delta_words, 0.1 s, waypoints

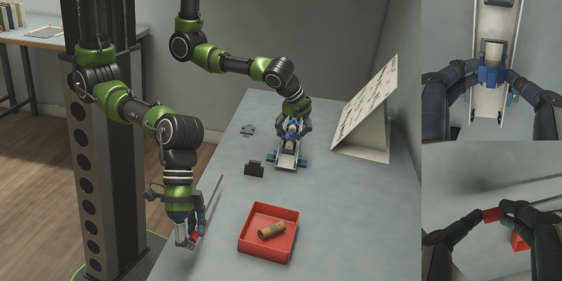R -8 592 665, 24 96 12, 26 -18 95, 20, tips 0 -19 145, 12 18 146, -12 18 146. L 297 599 1183, 2 98 21, 97 3 -24, 30, tips 0 24 144, 12 -23 146, -12 -23 146. Base. Camera 671, 2 47 88, 100 -5 0

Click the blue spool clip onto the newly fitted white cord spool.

R left 1 tipaway 0 close 15t500514495i500485494m500486495 L left 1 down 1 near 2 tipaway 0 close 15t500478492i500519494m500519494 B500500500
